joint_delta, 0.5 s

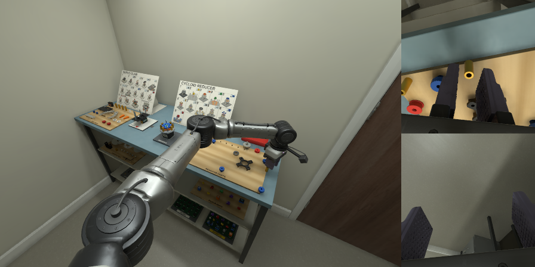R joints -8 112 25 114 -63 95 -148, 377 -427 292, 0 0 -100, 0 -100 0, 94. L joints 84 67 -87 75 89 -87 -51, 543 549 66, 0 0 -100, -86 -52 0, 24. Torso joints 295. Base. Head 84 35. Camera 169 88 582, 9 82 -57, 99 -10 0

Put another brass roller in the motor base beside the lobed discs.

L475496498501496527505500 B500500500
